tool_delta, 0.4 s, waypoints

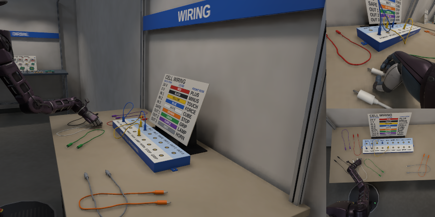R -385 477 1400, 31 86 41, 80 0 -60, 12, tips 14 22 90, 14 57 92, 5 36 62, -8 34 55, -18 33 50. Base. Camera 481, 1 25 97, 100 -3 0

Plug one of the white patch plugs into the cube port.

R498500508499500500501t500500500i500500500m500500500r500500500l501499500 B500500500
